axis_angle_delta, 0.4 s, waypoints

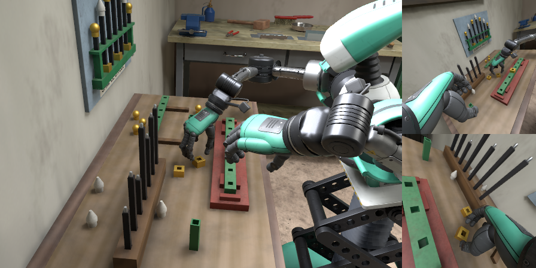R 547 35 54, 0 0 -100, 80 60 0, 43, tips 15 18 125, 24 75 125, 6 76 126, -10 40 66, -21 39 59. L 421 389 277, 3 -42 -91, -84 48 -25, 42, tips 15 -18 124, 21 -76 125, 4 -75 125, -12 -76 122, -28 -78 109. Base. Camera 497 935 615, 5 -88 -48, -100 -8 5

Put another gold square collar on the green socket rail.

right position: -0.1 0.0 -1.5; rotation: 0.20 -0.18 0.96 0.4; gripper: 4.2; thumb: 0.0 0.0 0.0; index: 0.0 0.0 0.0; middle: 0.0 0.0 0.0; ring: 0.0 0.0 0.0; little: 0.0 0.0 0.0
left position: 0.0 0.0 0.0; rotation: 0.58 -0.29 0.76 0.1; gripper: 4.3; thumb: 0.0 0.0 0.0; index: 0.0 -0.1 0.0; middle: 0.0 0.0 0.0; ring: 0.0 0.0 0.0; little: 0.0 0.0 0.0
base: 0.0 0.0 0.0
